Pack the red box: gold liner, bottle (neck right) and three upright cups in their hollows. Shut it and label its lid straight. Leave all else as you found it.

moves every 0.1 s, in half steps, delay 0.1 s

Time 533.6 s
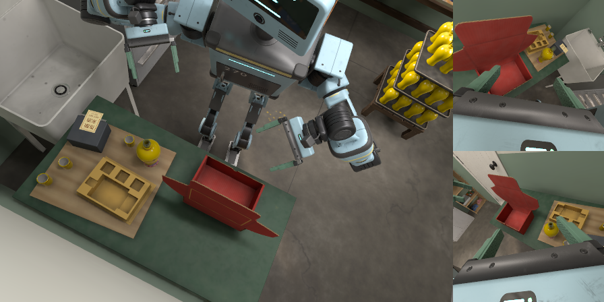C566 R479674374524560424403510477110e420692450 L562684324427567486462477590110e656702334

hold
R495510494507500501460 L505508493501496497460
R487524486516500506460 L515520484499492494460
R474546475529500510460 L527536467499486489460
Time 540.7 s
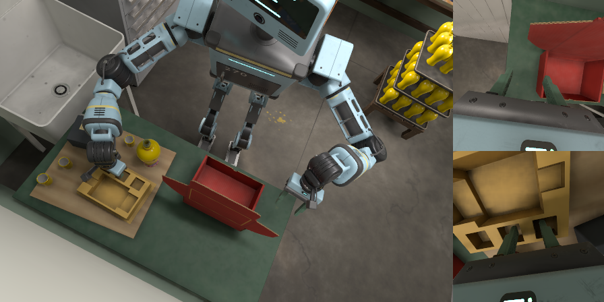C566 R438774329500600500412500547045e437718405 L592725289478590463414500551063e666708340

R500506500
hold
hold
R500500500500500500476
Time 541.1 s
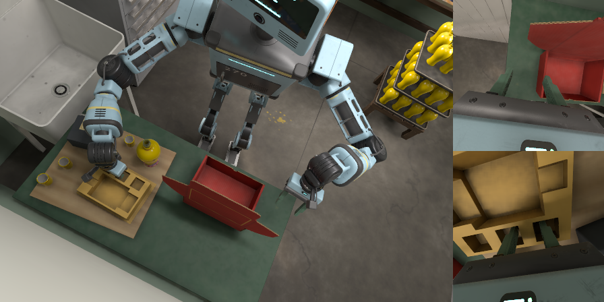C566 R438775328500600500412500547045e437719405 L592725289478590463414500551063e666708340

hold
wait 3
R500500500500500500494
R500496500
R500488500
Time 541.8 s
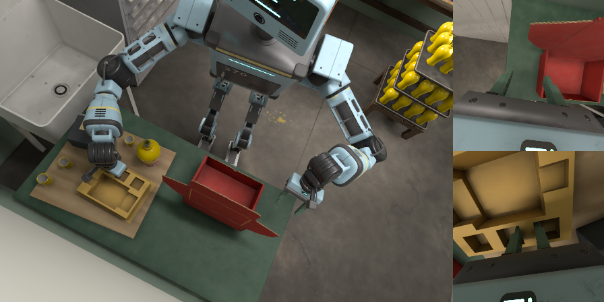C566 R438775328500600500411500547025e437719405 L592725289478590463414500551063e666708340

R500474500
R500460500
R500444500
R500434500
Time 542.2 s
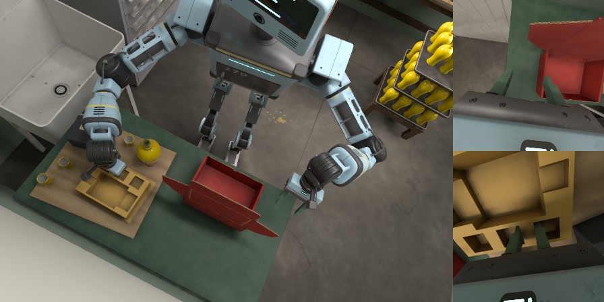C566 R438770328500600500411500546025e436717405 L592725289478590463414500551063e666708340

R500422500
R503416501
R504406503500498500500
R504396505e492450493
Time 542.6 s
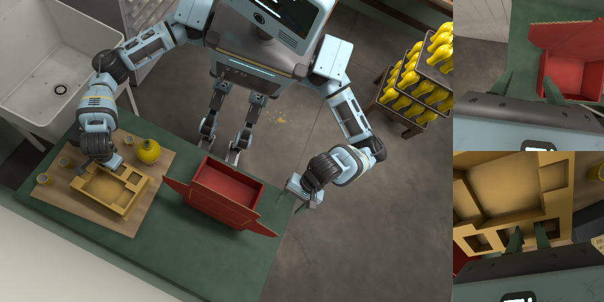C566 R438754329500600500411500547025e435711405 L592725289478590463414500551063e666708340

R503390507500498500500e488430494
R503388507e488414494
R504392509e491412500
R510398511500498500500e495416507
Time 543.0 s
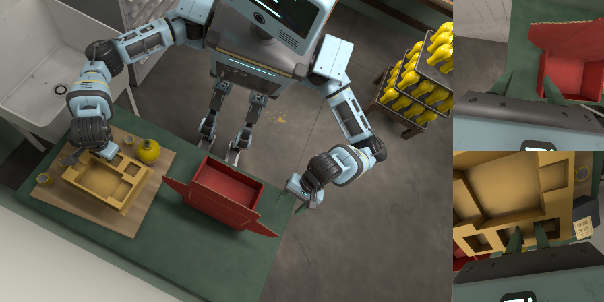C566 R438731330500600500411500545025e433697404 L592725289478590463414500551063e666708340

R519410522e494426512
R532430535e490442525
R549452552e484454536
R564472565e481456549
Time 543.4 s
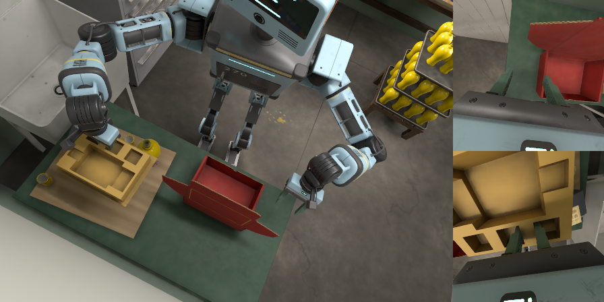C566 R443712334500600500410500544025e431681406 L592725289478590463414500551063e666708340

R575484573e480470547
R578488576499498498500
R579496577
R578486576
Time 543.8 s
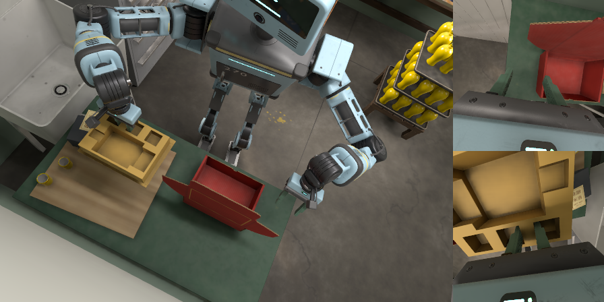C566 R458708349499600500410500544025e427675416 L592725289479591463414500551063e666708340

R577490574
R579494568502498499500
R579502549
R579514522e518484467
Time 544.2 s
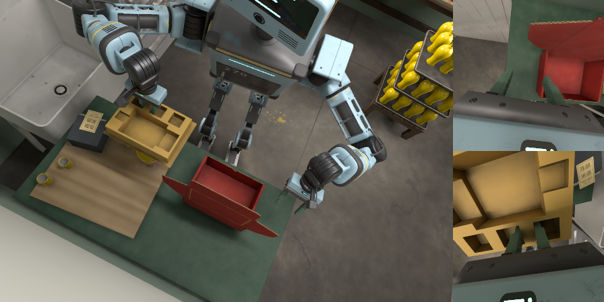C566 R474706365499600500410500543025e426674420 L592724289478590463414500551063e666708340

R582528490
R580538464
R580546449
R581548441
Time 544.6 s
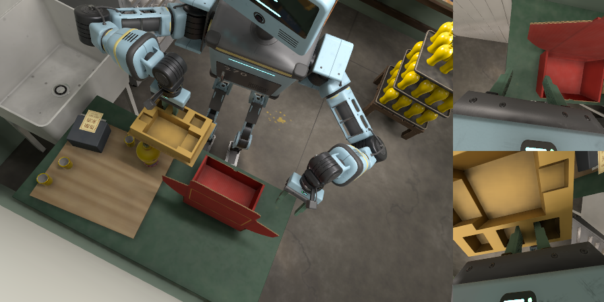C566 R491712365499600501410499543025e431672409 L592725289479590463414500551063e666707340

R581550441
R581550441
R580548440e564512430
R580548440
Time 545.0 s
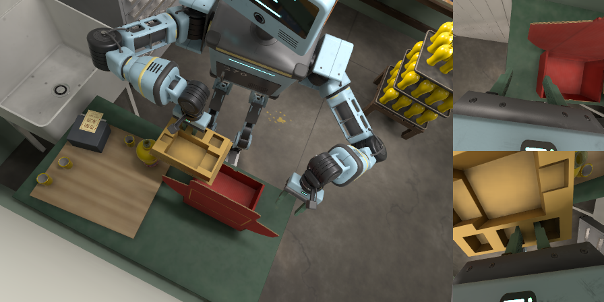C566 R508722352500600501410499543025e443676391 L592725289479590463414500551063e666707340

R580548440
R581550441
R578550441
R574550442
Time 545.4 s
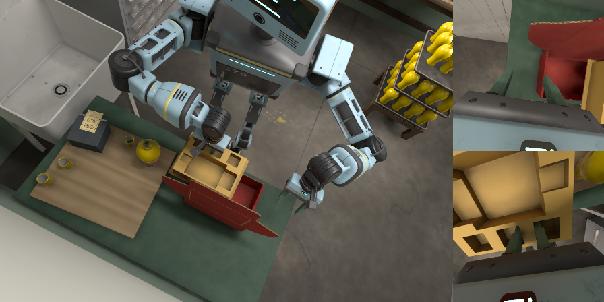C566 R526733340500600501410499543025e459680377 L592725289479590463414500551063e666708340

R566548448
R553542459
R535534472
R517524485
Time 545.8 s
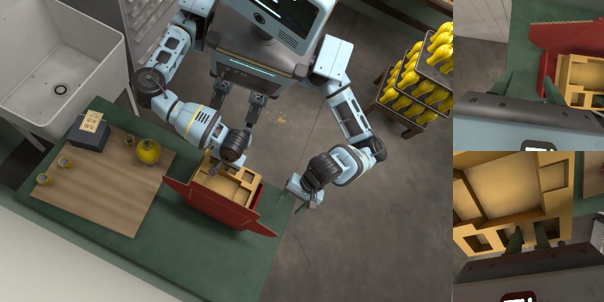C566 R540743329500600501410499543025e475686369 L593725289479590463414500551063e666708340

R506514495
hold
hold
hold
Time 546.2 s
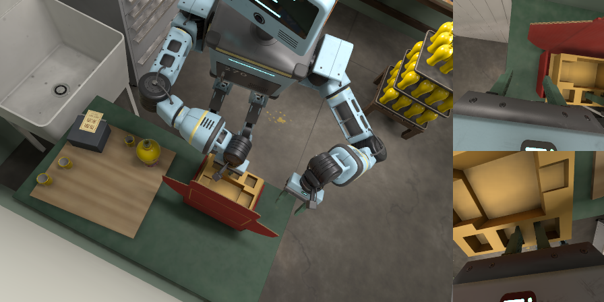C566 R542747327500600500410500543025e477688368 L592725289478590463414500551063e666708340

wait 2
R498502496
R497506495
R497512493
R497516490
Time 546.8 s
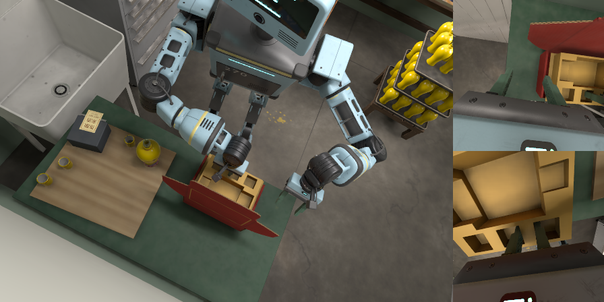C566 R542748327500600501410500543025e477688368 L592725289478590463414500551063e666708340

R498520492
R497526495497502499500
R498536496
R499546498
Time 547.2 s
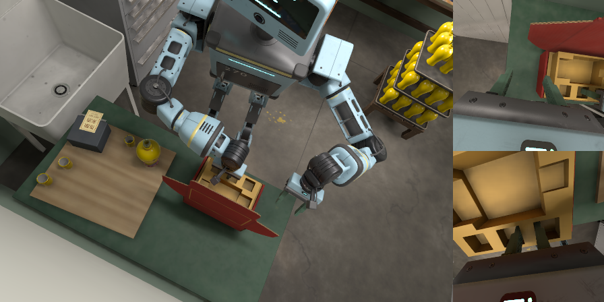C566 R541753325500600500410500544025e478691368 L592725289478590463414500551063e666708340

R500558500
R500570500
R500572500
R501566502
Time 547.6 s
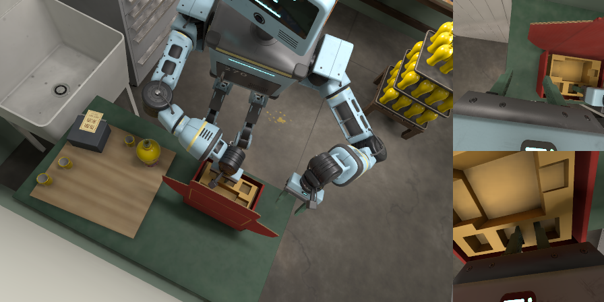C566 R541766325500600500410500544025e478697368 L592725289478590463414500551063e666708340

R500550500
R498536501
R500520500
R500512500
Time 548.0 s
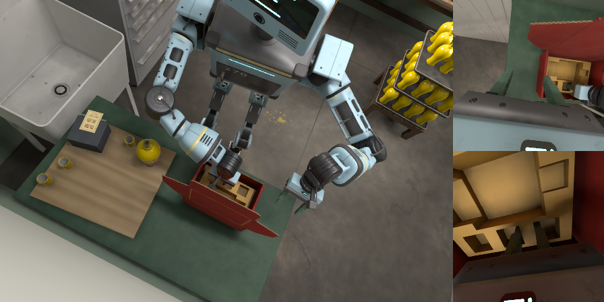C566 R541777325500600500410500544025e480704368 L592725289478590463414500551063e666708340

hold
hold
hold
R500498500500500500540
R500496500500500500540
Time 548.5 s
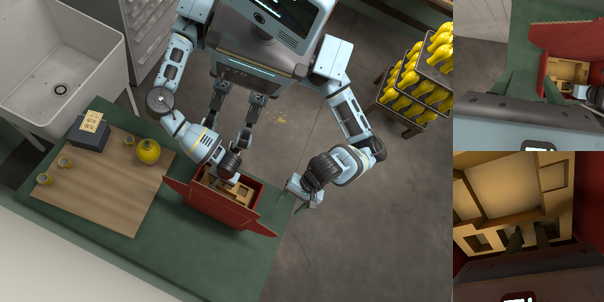C566 R541777325500600500410500544025e480705369 L592725289478590463414500551063e666708340

R500492500500500500539
R500484500e499484498
R500470500
R500454500
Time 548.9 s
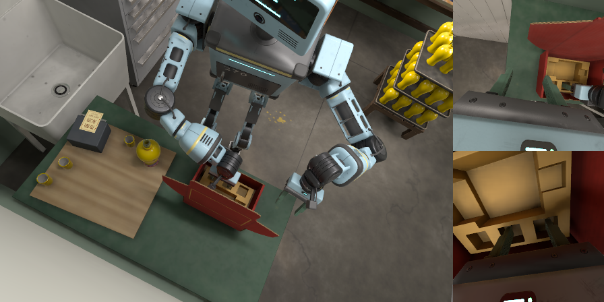C566 R541775325500600500410500544066e480703368 L592724289478590463414500551063e666708340

R496436502500496500500
R488422503500492500500 L500500500
R473420508496482502500
R455424513492470502500
